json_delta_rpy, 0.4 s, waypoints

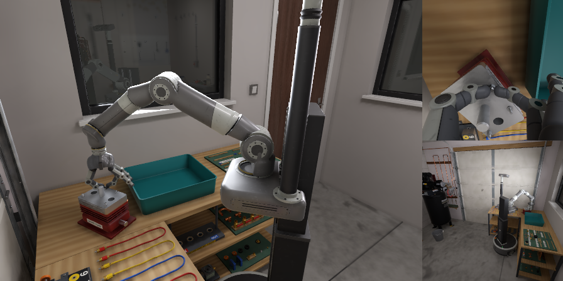R 734 38 151, 0 0 -100, -79 -61 0, 6, tips 0 -17 158, 30 114 165, 0 13 161, -30 114 165. Base. Camera 9 858 753, 24 -90 -35, -97 -25 0

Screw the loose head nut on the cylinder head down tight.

{"arm": {"position": {"x": -0.3, "y": 0.8, "z": 0.0}, "rotation": {"roll": 0.1, "pitch": 0.0, "yaw": -17.8}, "grip": 0.00, "thumb": {"thumb_x": 0.0, "thumb_y": 6.0, "thumb_z": -3.5}, "index": {"index_x": 0.0, "index_y": -12.9, "index_z": 8.3}, "middle": {"middle_x": 0.0, "middle_y": -10.3, "middle_z": -5.7}, "ring": {"ring_x": 0.0, "ring_y": -12.9, "ring_z": 8.4}}}
